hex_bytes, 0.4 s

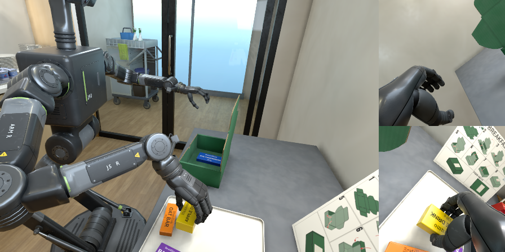R 31 476 440, 0 100 0, 96 0 -28, 43, tips 16 16 124, 21 74 126, 3 74 125, -12 74 122, -28 73 109. L 93 409 1156, 59 79 -20, -74 62 26, 54, tips 15 -12 124, 21 -81 125, 4 -82 125, -12 -82 122, -28 -84 109. Base. Camera 557, 2 43 90, 100 -5 0

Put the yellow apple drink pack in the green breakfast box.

88C7A96B780B814562B5B7F27FD7FD8008008008008008008008008008008008008008008008008008006ED800800800800800800800800800800800800800800800800800800
